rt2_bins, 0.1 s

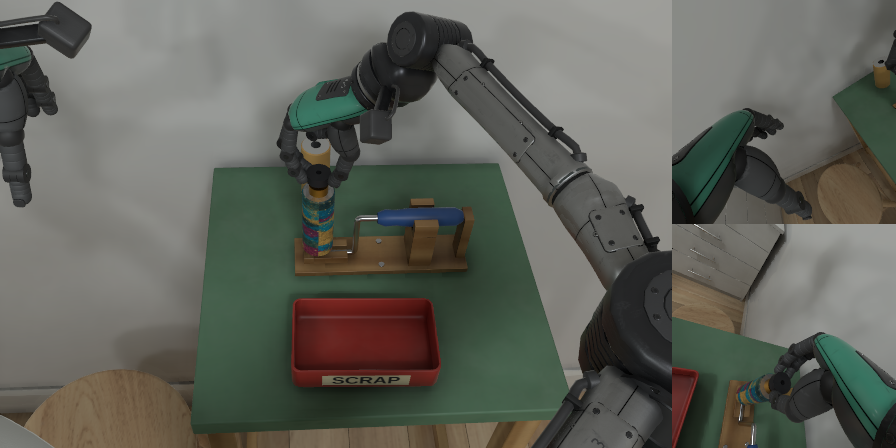R 597 -263 160, 1 -1 -100, 46 89 -1, 22, tips 16 28 124, 24 65 125, 7 65 125, -10 43 56, -22 42 51. L 522 7 295, 0 0 -100, -100 0 0, 96, tips 15 12 123, 21 -106 124, 4 -106 125, -13 -107 122, -28 -104 102. Base. Camera 47 -195 708, 65 -11 -75, -13 -99 3

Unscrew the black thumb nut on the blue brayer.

0 128 128 128 128 127 171 237 128 128 128 128 128 128 128 128 128 128 128 128 128 128 128 128 128 128 128 128 128 0 128 128 128 128 128 128 128 128 128 128 128 128 128 128 128 128 128 128
